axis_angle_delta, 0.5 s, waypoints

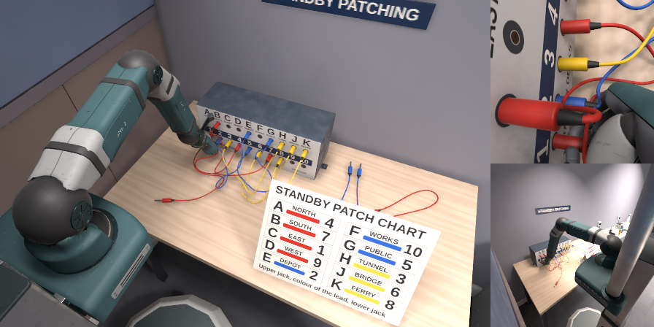R 688 122 52, 74 52 -43, -10 -54 -84, 2, tips 13 34 106, 18 57 108, 6 46 62. Base. Camera -69 -433 963, 58 30 -76, 42 -91 -5

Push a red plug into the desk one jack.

position: -0.4 0.5 0.2; rotation: 0.33 -0.88 0.34 1.0; gripper: 0.5; thumb: 0.3 -0.7 0.0; index: -0.1 0.9 -0.1; middle: 0.0 -0.2 0.8
base: 0.0 0.0 0.0
